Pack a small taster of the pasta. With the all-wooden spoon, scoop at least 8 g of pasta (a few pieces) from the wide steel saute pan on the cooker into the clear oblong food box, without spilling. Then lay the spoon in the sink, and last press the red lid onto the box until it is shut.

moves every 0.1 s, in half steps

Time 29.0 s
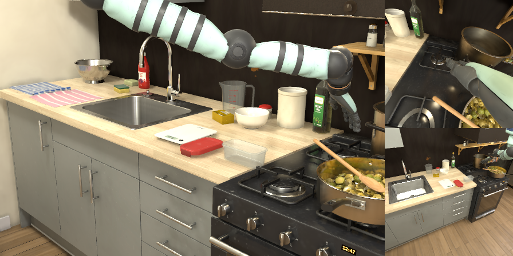C517 R601603600464592516583524550029t559601576i530641599m505647608r481639604l457617591e528540558

Rt502499501i497469514m500478511r501490506l500498501
Rt504497502i495451509m500454511r503468510l504481509
Rt504496503i496453498m500450502r505450504l508462507
Rt503496502i497472494m500462494r504456497l508461500
Rr502473491l506471493
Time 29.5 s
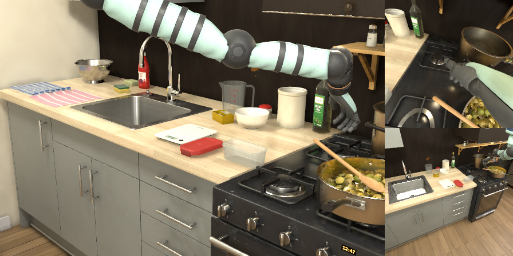C517 R601603600464592515583524550000t564597579i524585607m505592615r485589611l464582598e528541558

Ri500495498m500492496
Ri500497498l501494497
hold
hold
hold
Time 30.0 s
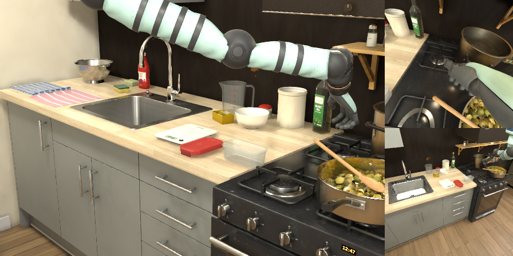C517 R601603600464592515583524550000t564596579i524580605m505584612r486579606l467568591e528541558

hold
hold
hold
hold
hold
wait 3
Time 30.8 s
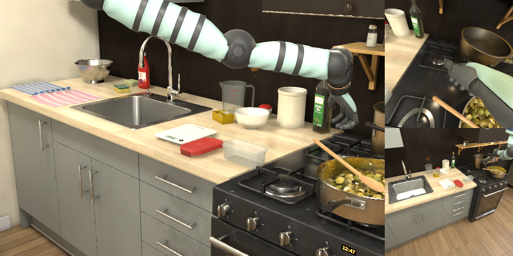C517 R601603600464592515583524550000t564596579i524580605m505584612r486579606l467568591e528540558

hold
R496518504498498498500
R489538507498496498500
R479556511498496500500
R481560509496498498500
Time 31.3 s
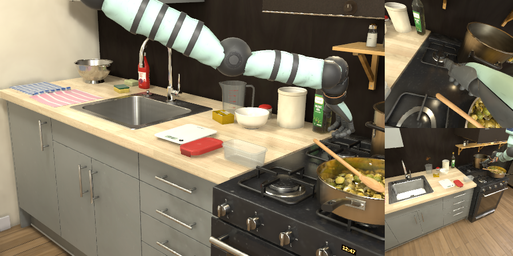C517 R598612601464592513582524552000t564596579i524580605m505584612r486579606l467568591e525546560

R477562510498498498500
R477558508
R479556507
R479552507
R480542505
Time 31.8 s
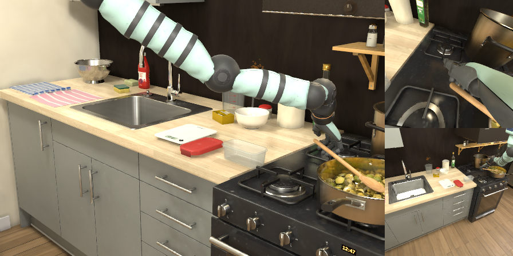C517 R592628603465593513582524552000t564596579i524580605m505584612r486579606l467568591e518557562

R482534501
R484530501
R486526501
R492514501
hold
